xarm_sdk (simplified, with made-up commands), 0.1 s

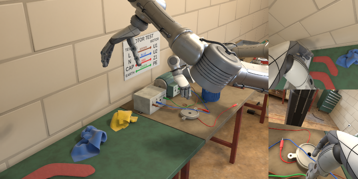R 594 -192 93, -8 -10 -99, -74 67 -1, 9, tips 17 33 122, 18 69 124, 7 47 80, -11 43 71. L 611 453 512, 0 0 -100, -89 -46 0, 104, tips 9 10 133, 25 -112 135, 6 -113 135, -11 -113 131. Camera 64 1250 833, 48 -77 -41, -85 -52 -2
right.set_servo_cartesian([593.9, -192.0, 93.5, -179.5, -7.4, -132.3])
right.set_gripper_position(70)
right.move_thumb(16.8, 33.0, 122.2)
right.move_index(18.4, 68.6, 123.9)
right.move_middle(7.1, 47.0, 79.8)
right.move_ring(-10.7, 43.5, 71.2)
left.set_servo_cartesian([611.4, 453.4, 511.6, -180.0, -0.1, -62.6])
left.set_gripper_position(850)
left.move_thumb(8.8, 9.9, 133.1)
left.move_index(24.9, -112.5, 134.8)
left.move_middle(6.5, -112.6, 135.3)
left.move_ring(-11.4, -113.2, 131.3)

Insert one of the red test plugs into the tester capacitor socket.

right.set_servo_cartesian([582.0, -203.4, 92.7, -180.0, -7.0, -146.2])
right.set_gripper_position(69)
right.move_thumb(16.3, 32.9, 122.2)
right.move_index(17.7, 68.1, 123.6)
right.move_middle(7.1, 46.3, 79.7)
right.move_ring(-10.7, 43.7, 70.8)
left.set_servo_cartesian([611.4, 453.3, 511.8, -179.9, 0.0, -62.6])
